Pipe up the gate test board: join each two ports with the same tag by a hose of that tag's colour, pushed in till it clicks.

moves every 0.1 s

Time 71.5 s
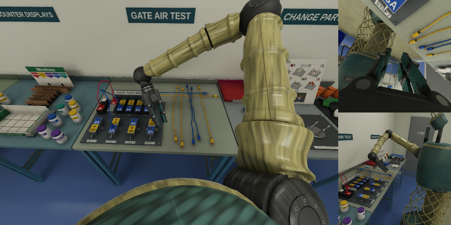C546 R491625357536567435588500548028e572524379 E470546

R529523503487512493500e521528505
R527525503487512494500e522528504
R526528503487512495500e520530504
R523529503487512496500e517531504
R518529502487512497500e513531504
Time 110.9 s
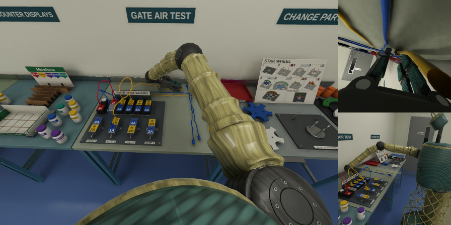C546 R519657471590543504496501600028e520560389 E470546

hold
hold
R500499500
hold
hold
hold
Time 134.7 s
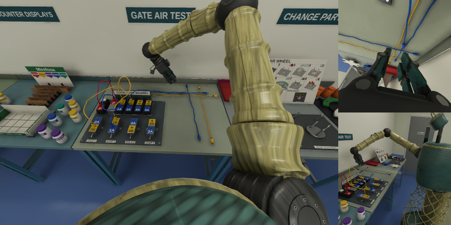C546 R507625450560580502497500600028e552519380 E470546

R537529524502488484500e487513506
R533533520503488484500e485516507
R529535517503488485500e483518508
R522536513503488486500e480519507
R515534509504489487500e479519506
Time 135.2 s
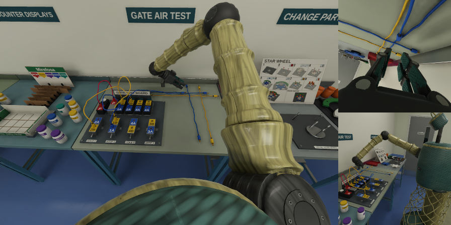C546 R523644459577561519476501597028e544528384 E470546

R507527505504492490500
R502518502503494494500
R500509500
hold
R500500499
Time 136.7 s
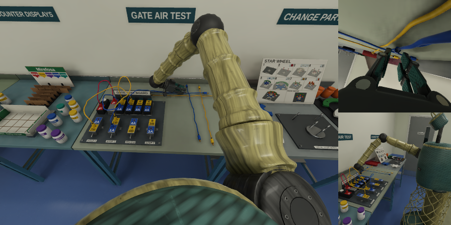C546 R525655459582550528468499595028e534536386 E470546

R500505499e500504501
R500501499
R499499499500500500472
hold
hold
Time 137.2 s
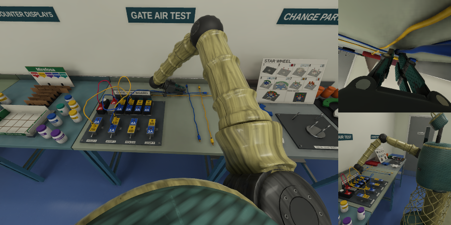C546 R524656459582550528468499595015e534537386 E470546

hold
hold
hold
R500489499499500501500
R499477499499501504500
R495464496498502507500e520473493
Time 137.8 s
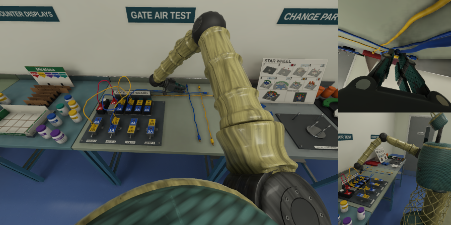C546 R524653459581551527468500595015e536533385 E470546

R490456493498502508500e524470491
R483454490497502509500e521469489
R477455487497503509500e516471488
R471457483497503509500e512474488
R468460481497503509500e508477489
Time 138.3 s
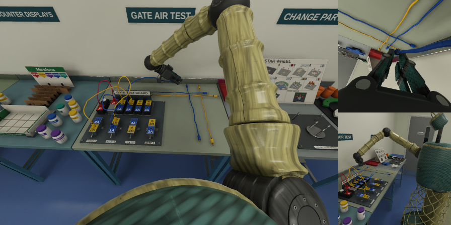C546 R514627453572566521472499596015e547516379 E470546

R465464479497503509500e505480490
R462467478497503510500e502482491
R460471477497502510500e499484491
R458473476498502509500e497488493
R457474475498503509500e495489494
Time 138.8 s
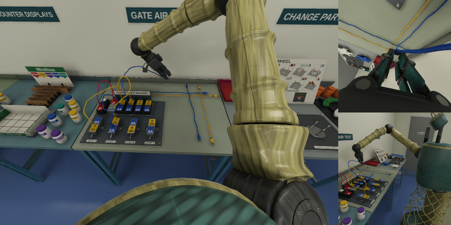C546 R493610441559579515477499597015e547507374 E470546

R457477475497503509500e493490494
R456479474498502509500e492491494
R456480474498502509500e491492495
R456481474498503510500e490493496
R455483474498503510500e489494496
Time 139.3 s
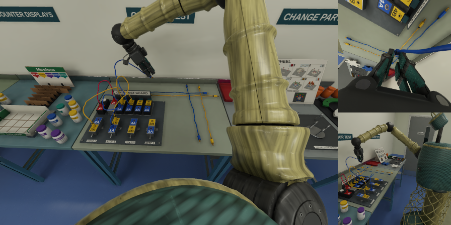C546 R470598427545589509482499598015e543501371 E470546

R455485474498502510500e488495496
R454485473498502510500e488496496
R454486473498503510500e487497497
R454487473498503510500e487497497
R454488473499502511500e487497497
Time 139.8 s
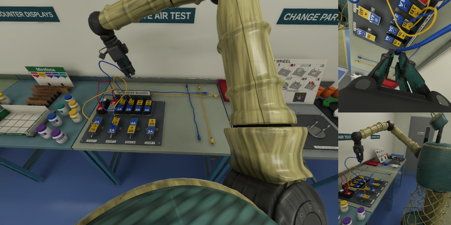C546 R445589412529596505487499599015e536499368 E470546

R454489473499502511500e487497497
R454490472498503511500e487499498
R453493472498503512500e487500498
R452500472499503513500e487502499
R454507473499503514500e489505502
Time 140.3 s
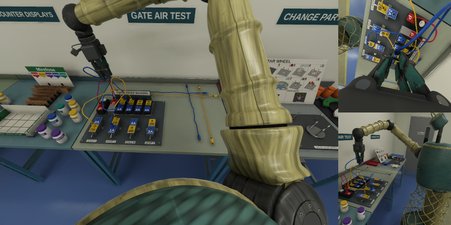C546 R419585397508600502492499600015e527498367 E470546

R458519475499503515500e491510505
R464531479499504515500e494514508
R473542484499504514500e497518511
R481549489500503513500e500520513
R488553493500502512500e501522514
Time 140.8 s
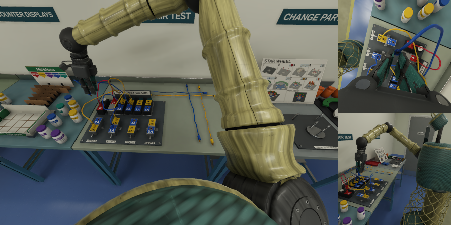C546 R402603386483599501498498600015e524505371 E470546

R492554496500502511500e501522513
R495556497500502510500e500522512
R498555498500502510500e499522511
R500548499500502508500e498519509
R501541500500502507500e496517508
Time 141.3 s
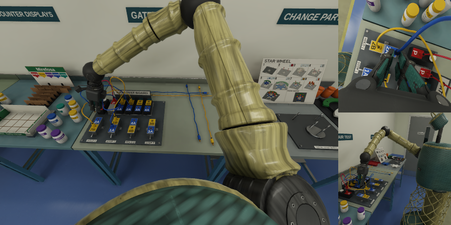C546 R399631385466594502502499600015e522516377 E470546

R500530500501501505500e496512505
R500521499501501503500
R501510500
hold
hold
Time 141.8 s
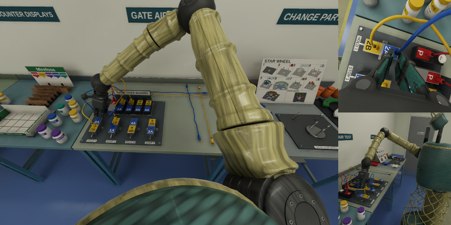C546 R399641385461592504504498600015e521520378 E470546

hold
hold
hold
hold
hold
hold
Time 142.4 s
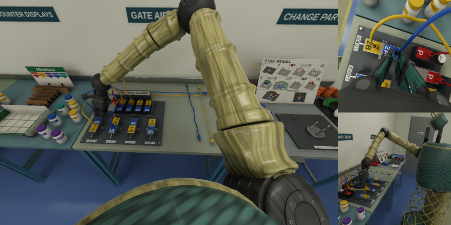C546 R399641385461592504504498600015e521520378 E470546

R499505498499500501500
R498510497
R499510498
R499507499
R500506499
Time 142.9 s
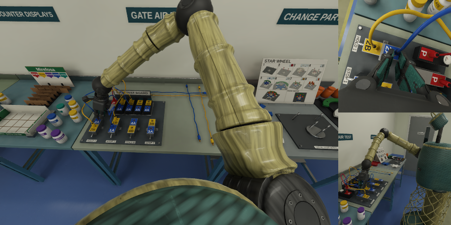C546 R399644384461592503504499600015e519521378 E470546

R500506500
R500508500
R500510500
hold
R500508500
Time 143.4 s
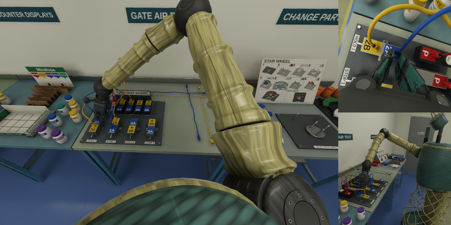C546 R398646384459591503504499600015e518522379 E470546

R500506500
hold
R500507500
R500511500
R500516499
R500520499e494513504
